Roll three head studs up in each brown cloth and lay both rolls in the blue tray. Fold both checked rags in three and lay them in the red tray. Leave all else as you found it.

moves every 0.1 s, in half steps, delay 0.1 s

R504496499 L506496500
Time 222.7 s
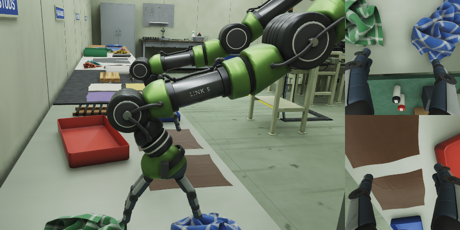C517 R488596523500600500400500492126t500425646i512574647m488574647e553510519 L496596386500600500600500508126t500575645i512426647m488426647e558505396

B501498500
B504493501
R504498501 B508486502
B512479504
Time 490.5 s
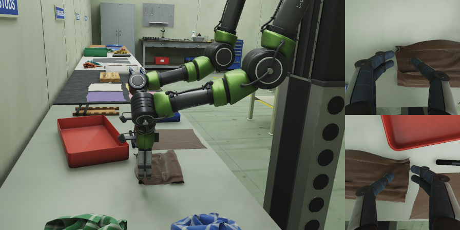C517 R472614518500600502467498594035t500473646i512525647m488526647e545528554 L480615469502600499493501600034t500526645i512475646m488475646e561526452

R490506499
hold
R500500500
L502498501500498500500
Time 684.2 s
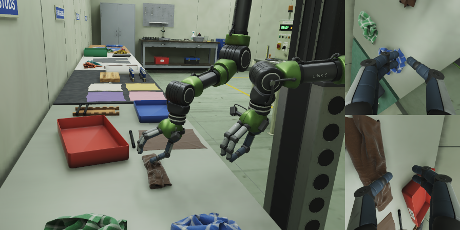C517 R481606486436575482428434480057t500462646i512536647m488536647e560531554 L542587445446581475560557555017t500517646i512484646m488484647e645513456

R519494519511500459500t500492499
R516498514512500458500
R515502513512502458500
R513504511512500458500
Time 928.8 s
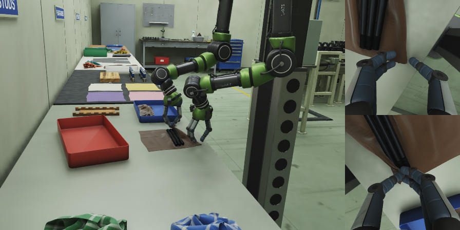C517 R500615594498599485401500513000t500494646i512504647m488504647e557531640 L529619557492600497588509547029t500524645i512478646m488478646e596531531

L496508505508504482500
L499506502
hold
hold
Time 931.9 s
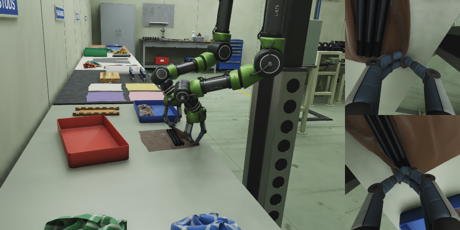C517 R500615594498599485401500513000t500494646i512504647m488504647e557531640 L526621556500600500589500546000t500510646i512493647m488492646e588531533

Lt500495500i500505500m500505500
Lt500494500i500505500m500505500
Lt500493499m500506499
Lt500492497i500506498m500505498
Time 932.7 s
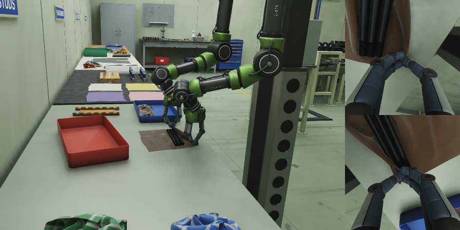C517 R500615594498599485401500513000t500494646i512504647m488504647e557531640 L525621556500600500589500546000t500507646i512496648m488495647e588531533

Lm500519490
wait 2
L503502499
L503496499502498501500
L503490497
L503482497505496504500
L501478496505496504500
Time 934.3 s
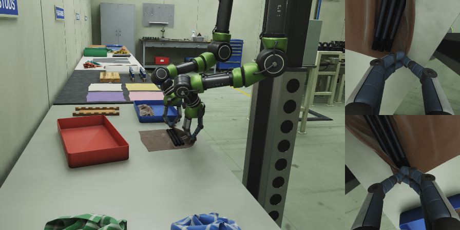C517 R500615594498599485401500513000t500494646i512504647m488504647e558531640 L522614554496600507587500550000t500507646i512496647m488495647e591531533

L480494489504498501500
L482498490
L480500491502500501500
L480500491
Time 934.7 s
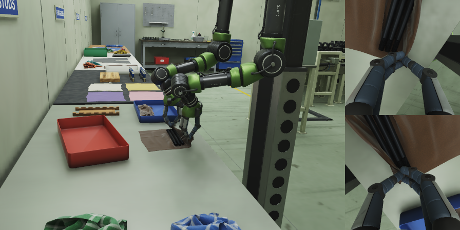C517 R500615594498599485401500513000t500494646i512504647m488504647e558531640 L519613552495599509586500551000t500507646i512496647m488495647e588531533

L478498491501500503500
R500500500 L480498491
R496500499 L478498491
R494502498 L478500491
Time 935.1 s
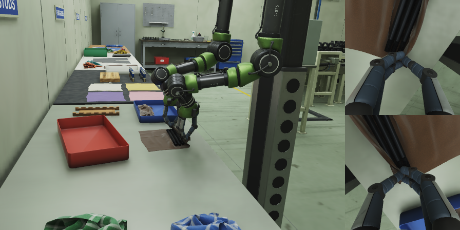C517 R500615594498599485401500513000t500494646i512504647m488504647e557531640 L515613550494599509586500550000t500507646i512496647m488495647e585531534

R492502497500498500500 L480500491
R492502497502498501500 L481502494
R492502497 L481504494
R492502497502498501500 L478506495
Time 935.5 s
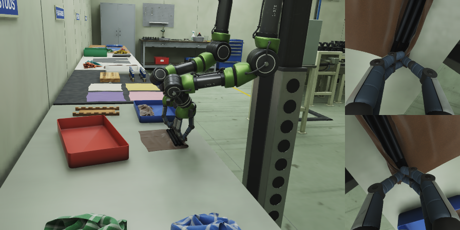C517 R498616594498599485401500512000t500494646i512504647m488504647e556531639 L511613549494599509586500551000t500507646i512496647m488495647e582531534

R494502498 L481508494
R494502498502498501500 L481510494
R494502500503498499500 L481512494
R492502499 L483510494
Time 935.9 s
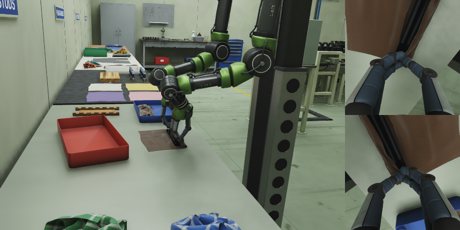C517 R498616593498599486401500511000t500494646i512504647m488504647e555531638 L509615548494599509586500551000t500507646i512496647m488495647e579531534

R492502499502498501500 L487510496
R494500498
hold
hold
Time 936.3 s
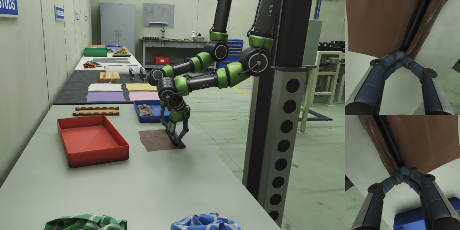C517 R496616593498599487401500510000t500494646i512504647m488504647e553531637 L506616548494599509586500551000t500507646i512496647m488495647e576531534

hold
hold
hold
hold
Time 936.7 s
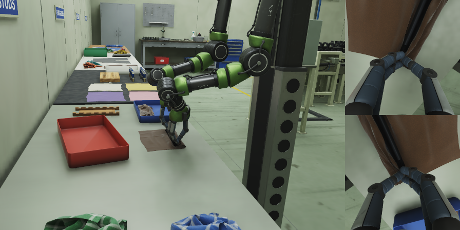C517 R496616593498599487401499510000t500494646i512504647m488504647e553531637 L506616548494599509586501551000t500507646i512496647m488495647e576531534

hold
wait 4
R497500501501500503500 L498500499501500504500
R494500500502498507500t500518490i500487493m500488493 L497500497499498508500t500482490i500513493m500513493
R494500500502500513500t500497497i500507499m500507499 L497500497496498513500t500503497i500493499m500494498
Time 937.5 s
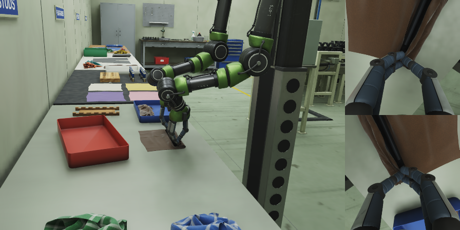C517 R496616593498599487401499510000t500494646i512504647m488504647e553531637 L506616548494599509586501551000t500507646i512496647m488495647e576531534

R496498499502502520500t500478499i500523500m500526500 L499498497492496518500t500522499i500476499m500476499
R500498500503506522500i500528500m500524500 L498496499489494522500i500477500m500478500
R498496499504506525500t500476501i500524500m500521500 L500494500487494521500t500523501i500479500m500478501
R498496499504506527500t500488501i500512500m500511500 L496494501487494521500t500512500i500487500
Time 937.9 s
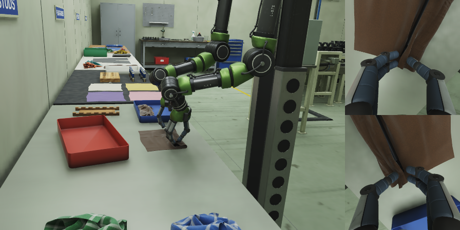C517 R495616593488599489401489511033t500475645i512525647m488525647e557531639 L505616547484599505585511552032t500525645i512477647m488476646e582531534

R494494498502506526500t500494500 L494494500487494521500
R491496497503506524500t500496500i500501500 L490496499487494521500t500503500
R487496496503506522500 L488494498487494519500t500502500i500499500
R482496496502506520500 L482496496490494518500t500502500
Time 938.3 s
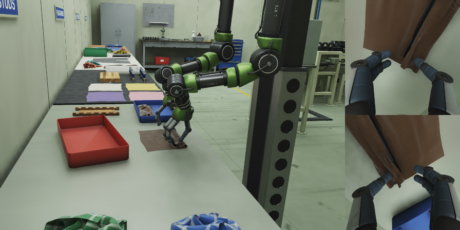C517 R493615593475596491404476514049t500466645i512533647m488532647e562531642 L504615547473596497581524554049t500534645i512467647m488468647e587531533

R479496493503504518500 L478496495491496514500
R477494494502502513500 L476496496492498510500t500500501
R477494494501500509500t500501500 L476494496495500509500t500499500
R475496494 L474496496
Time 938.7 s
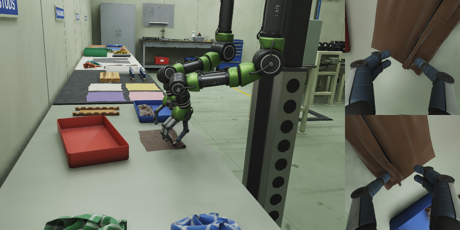C517 R490615592467594493406468516051t500465645i512533647m488532647e562531642 L501615546467594493578531554051t500535645i512467647m488468647e587531533

R473498493 L472498495t500499500
R473502493 L472502495
R472506495 L473506493
R477510494 L478510495
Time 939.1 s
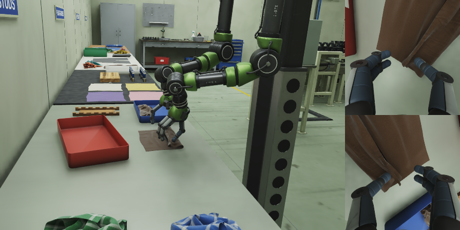C517 R486615591465594493407467515050t500466645i512533647m488532647e559531640 L496614545465593492577534554050t500534645i512467647m488468647e584531534

R482510496 L482510496
R490510499 L489508496
Rt500499501 L494506498
L498502499
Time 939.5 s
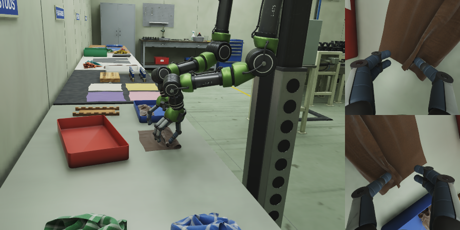C517 R482616590466594493407467516048t500467645i512533647m488532647e556531638 L493616544465593492577534554050t500534646i512467647m488468647e581531534

Rt500499501
hold
hold
R504498499
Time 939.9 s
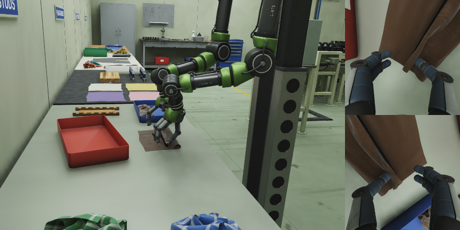C517 R482616590465594493407467516050t500465646i512533647m488532647e556531638 L493616544465593492577534554050t500534646i512467647m488468647e580531534

R508498501 L506496502
R512496502 L508494501
R514494502 L512492502
R514492502 L514492502
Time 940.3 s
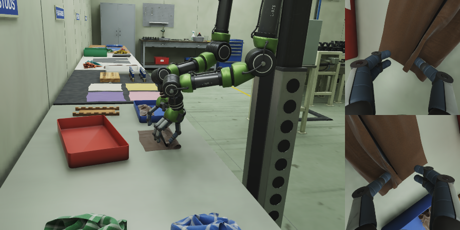C517 R483616590465594493407467516050t500465646i512533647m488532647e556531639 L493616545465593492577534554050t500534646i512467647m488468647e581531534

R516494501 L516494503
R518498504 L518498504
R518500504 L516500503
R518502504t500500499 L515500505
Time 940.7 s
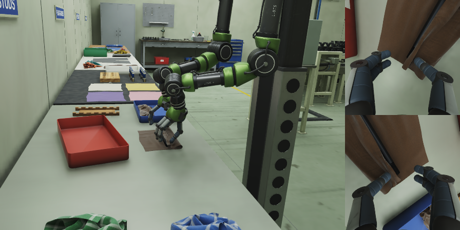C517 R485615591465593493407466515049t500466646i512533647m488532647e558531640 L495615545465593492577534554049t500534646i512467647m488468647e583531534

R518502504 L517502506
R518504504 L520502504t500501500
R518502504t500498500 L520502504
R518504504 L518502504t500502500
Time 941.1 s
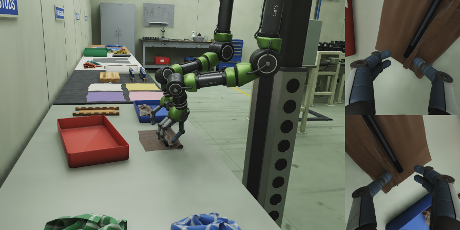C517 R487616591465594493407467516048t500468645i512533647m488532647e560531641 L497615546465593492577534554048t500533645i512467647m488468647e585531534

R516504503t500497501 L514502502
R512504502t500496501 L512500502t500503500
R508502503
R506502502t500495501
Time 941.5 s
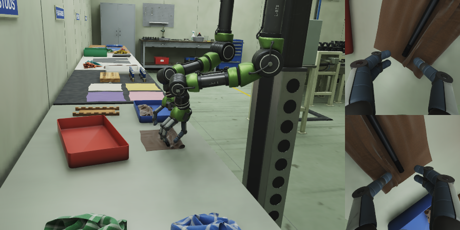C517 R489616592465594493407467516047t500468645i512533647m488532647e562531642 L500616546465593492577534554048t500533645i512467647m488468647e588531533

Lt500503501
Rt500494501 Lt500504501
hold
Rt500494501 L502502501
Rt500494501
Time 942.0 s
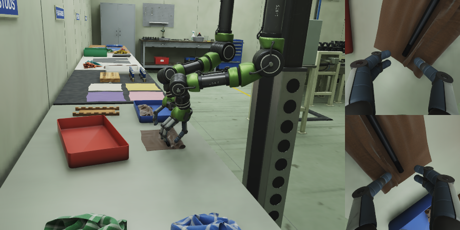C517 R490616592465594493407467516048t500467645i512533647m488532647e562531642 L500615546465593492577534554049t500534645i512467647m488468647e588531533

R502502501t500501501i500496500m500496500 L502500501t500497500i500504500m500504500
R502494501t500504500i500495500m500495500 L502494501t500496500i500505500m500505500
R502486501t500505500i500495500m500495500 L502486501t500495500i500505500m500505500
R500474500t500505500i500495500m500495500 L502474501t500495500i500505500m500505500
R500466500t500505500i500495500m500495500 L500468500t500495500i500505500m500505500
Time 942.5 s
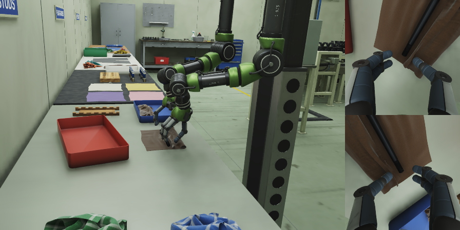C517 R490615592465594493407467516041t500470646i512529647m488528647e562531642 L500615546465593492577534554041t500530645i512471647m488472647e588531533

R500470500501498498500t500503499i500497499m500497499 L496472499499502496500t500499500i500501500m500501500
R494480498502498494500t500510497i500492498m500492498 L489482496501502492500t500493498i500505499m500505499
R475492494504496489500t500503499i500497499m500498499 L469494492503504484500t500498500i500502500m500502500
R451500490504496482500t500507498i500494499m500494499 L449502487504506480500t500494499i500505499m500505499
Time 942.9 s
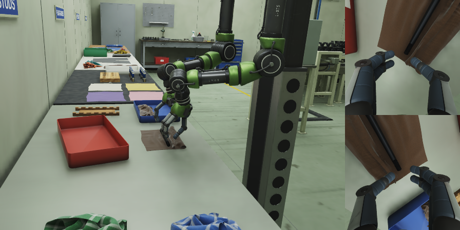C517 R489611592467594494406468515025t500479644i512522646m488521645e561531641 L499611546467594492579532553030t500524645i512476646m488477646e586531534

R429504485505494478500t500496502i500502501m500502501 L430506483506508477500t500502501i500499500m500499500
R419506484506494477500 L422510481504508474500t500501500i500499500m500499500
R421508484506492477500 L424512481504508474500t500502501
R428510487506492477500 L434512482504506476500
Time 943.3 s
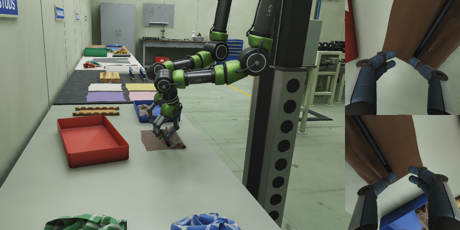C517 R481612590476597495403477512027t500478645i512521646m488521646e550530635 L491612544477597495583522551029t500523645i512477646m488478646e572530534

R439514488505494478500 L446514486505506478500
R446518491505494478500 L453518489504506480500
R455522489504494480500 L459522491504506482500
R463522492504494482500 L467522491504506482500
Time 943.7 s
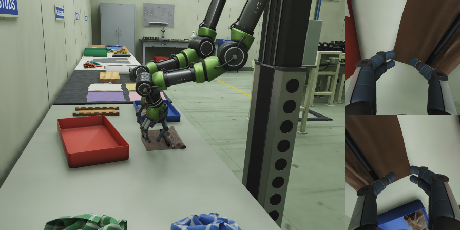C517 R469615588490599497401490507029t500476646i512523646m488523646e527523625 L480615541491600499587509548030t500524646i512477646m488477646e548523533

R474522496502496486500 L477522494
R484520497 L486520498
R494516500 L494516498
R500512500 L500510500501500498500
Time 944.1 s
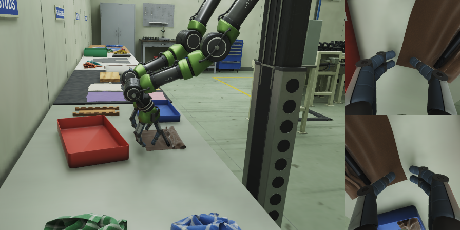C517 R465619587497600499400497505029t500476646i512523646m488523646e515517620 L476619540497600500589502546030t500524646i512477646m488477646e536517533

R502506501
hold
hold
hold
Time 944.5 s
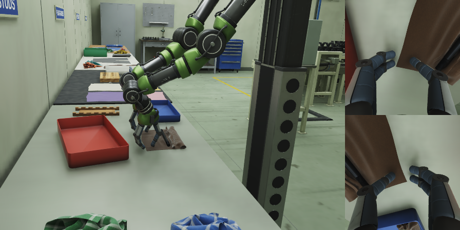C517 R465620587497600499400497505029t500476646i512523646m488523646e514515619 L476620540498600500589502546030t500524646i512477646m488477646e533516533

hold
L502498501
hold
hold
hold
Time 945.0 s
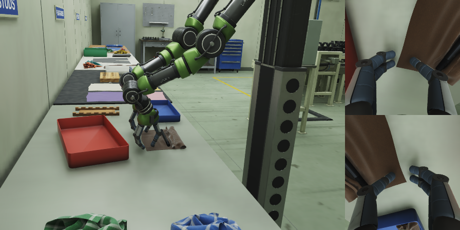C517 R465620586497600499400497505029t500476646i512523646m488523646e514515619 L476620540498600500589502546030t500524646i512477646m488477646e533515533

hold
hold
hold
R504496501
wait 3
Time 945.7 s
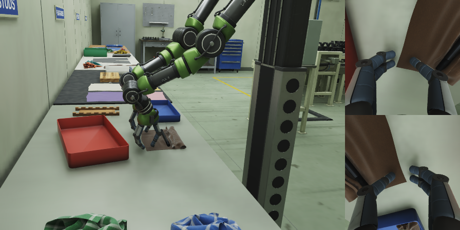C517 R465620586497600499400497505029t500476646i512523646m488523646e514516619 L476620540498600500589502546030t500524646i512477646m488477646e533515533

hold
R502500501501500496500
R500506500503500492500 L502502501499500496500
R500506500503500491500 L502504501500500494500
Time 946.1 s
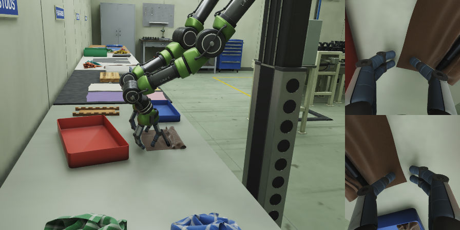C517 R465620587498600499400498505029t500476646i512523646m488523646e514515619 L476620540498600500589502546030t500524646i512477646m488477646e533515533

L502506501
R505500504
L504504499
hold
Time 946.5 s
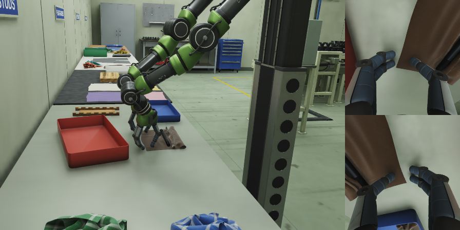C517 R464621586502600500400502505030t500476646i512523646m488522646e503506614 L475621540501600501589499546030t500524645i512477646m488477646e527511533

L506504500500500500500
Li500500501m500500501
Rm500501501
Ri500501501
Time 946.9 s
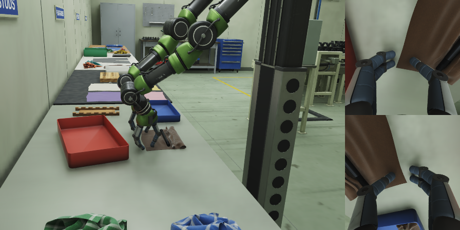C517 R464621587502600500400502505030t500476646i512523646m488523646e502505614 L475621540501600501589499546029t500524645i512477646m488478646e525509533

Lm500499501
R506500502t500505500i500496501m500496501 L508502501t500495500i500504500m500504500
R506502502501500504500i500495500m500495500 L508502501499502504500
Rt500506500i500495500m500495500 L510502501t500495500i500505500m500505500
Rt500505500i500494500m500494500 Lt500495500i500504500m500504500
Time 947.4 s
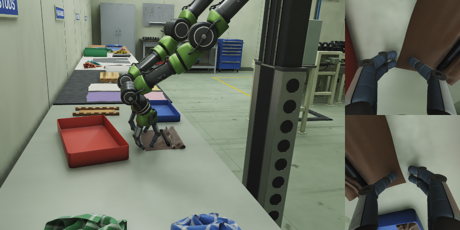C517 R464621586501600500400501505021t500480646i512519647m488519647e506509615 L475621540500600500589500546021t500520645i512481646m488482646e528511533

Rt500505500i500495500m500495500 Li500504500m500504500
R506502502t500505500i500495500m500495500 Lt500496500i500504500m500504500
Rt500505500i500495500m500495500 L503502499497500501500t500496500i500504500m500504500
Rt500505500i500495500m500495500 Lt500496500i500504500m500504500
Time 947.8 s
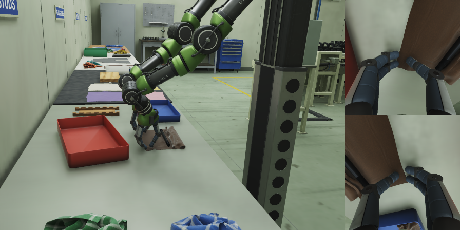C517 R465621586500600500400500505011t500485645i512514647m488513647e507510616 L476621540500600500589500546013t500516645i512485646m488486646e529513533

Rt500505500i500495500m500495500 Lt500496500i500504500m500504500
Rt500505500i500495500m500495500 Lt500496500i500504500m500504500
Rt500505500i500495500m500495500 Lt500496500i500504500m500505500
Rt500505500i500495500m500494500e494496498 Lt500496500i500505500m500505500
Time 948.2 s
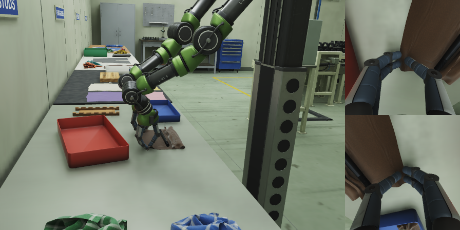C517 R465621586500600500400500505001t500490645i512508647m488508647e507510616 L476621540500600499589501546005t500512645i512490646m488490646e530513533

Rt500499500i500494500m500494500 L503502499t500496500i500505500m500505500
Ri500494500m500494500 Lt500501500i500505500m500505500
Rt500508497i500494497m500494497 Lt500501500i500506500m500505500
Rt500518492i500490494m500489494 L504502499i500506499m500505500
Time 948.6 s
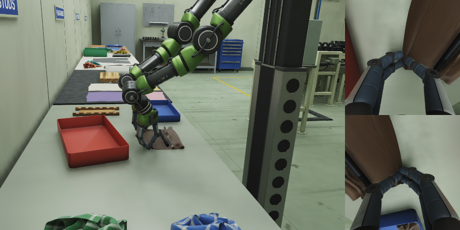C517 R464621586500600500400500505000t500491645i512501647m488501647e507510616 L476621540499600499589501546000t500512646i512494647m488496647e529513533

Rt500524488i500486491m500485491 Lt500499500i500502499m500501500
Rm500486492 Lt500490496i500508496m500506497
L506502500500500500500t500482492i500514493m500512494
Lt500478488i500518490m500515491
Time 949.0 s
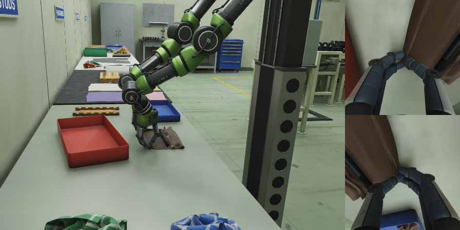C517 R465621586500600500400500505000t500496644i512501645m488500646e507510616 L476621540500600499589501546000t500510645i512499645m488499646e530513533

Ri500486492 Li500514492
Li500513493
Lt500481490
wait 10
R505498504499500502500 L504498501501500503500
R508492503498500506500 L506494500501500504500
